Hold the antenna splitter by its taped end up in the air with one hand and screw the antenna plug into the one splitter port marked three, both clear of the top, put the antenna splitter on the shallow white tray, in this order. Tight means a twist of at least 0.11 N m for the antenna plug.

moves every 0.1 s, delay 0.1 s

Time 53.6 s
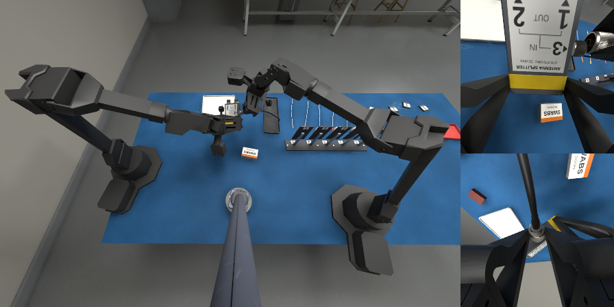C564 R514616352464593507468495406019 L503630347543573554590462481060

R494490495479506509500
R494489495479506509500
R494489495479506509500
R494489495479506509500
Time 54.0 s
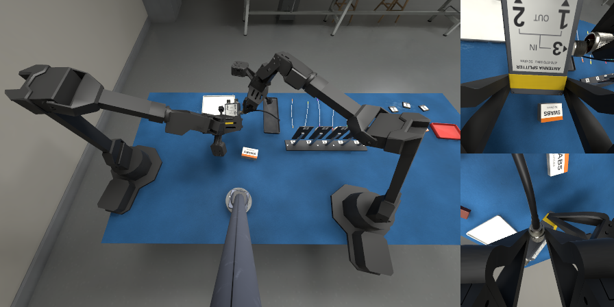C564 R514616351459591490461473412019 L503630347543573554590462481060

R495488495479506509500
R495488495479506509500
R495488495480505509500
R496489496480505509500
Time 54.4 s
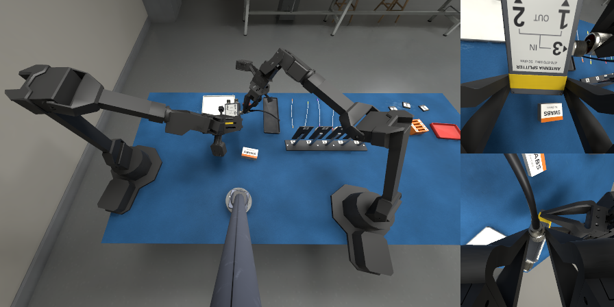C564 R514616351450581470457447427019 L503630347543573554590462481060

R496490496479506508500
R497492495480506507500
R497492496486504506500
hold
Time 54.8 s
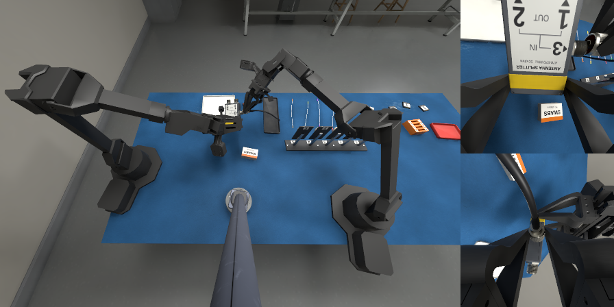C564 R514616351444571458455431443019 L503630347543573554590462480060

R497493496
R497493496499499502500
hold
hold
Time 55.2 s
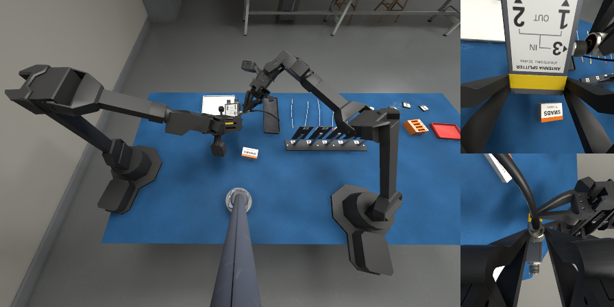C564 R514616350442568456456428447019 L503630347543573554590462480060

hold
R496490495506498501500
R496488493512496501500
R496487492518494499500
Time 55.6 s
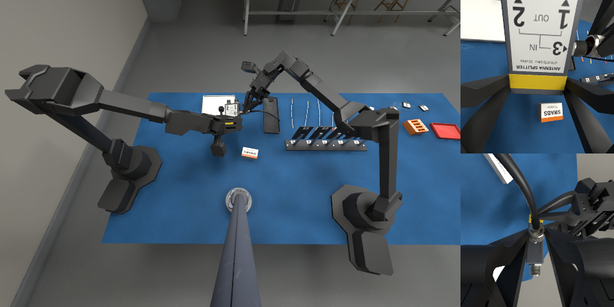C564 R514617351443570457456430444019 L503630347542573554590462481060

R496482491523493498500
R497481491525492497500
R499480493526492497500
R500480495526491497500
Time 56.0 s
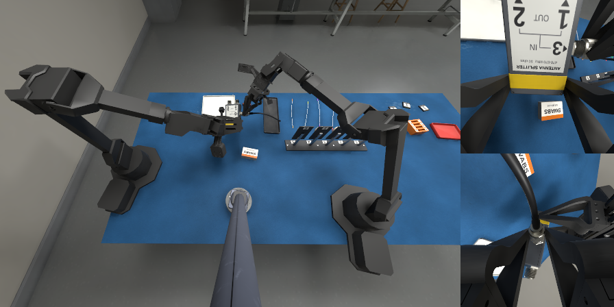C564 R514618349450581470456447428019 L504630346543573553590463478060

R500480495527490497500
R501481497527490497500
R503482498527490497500
R504482500527490497500
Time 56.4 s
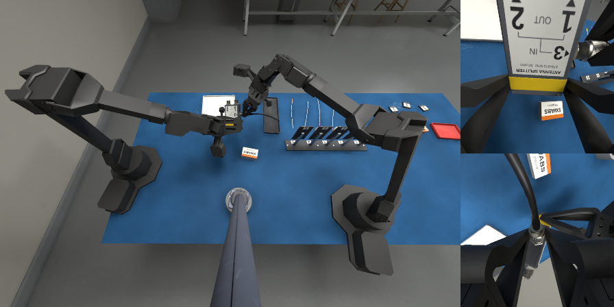C564 R514618348459590490462473412020 L504630346543573553590463478060

R504482501527490497500
R505481502527491497500
R505481502526492497500
R504480502520494498500
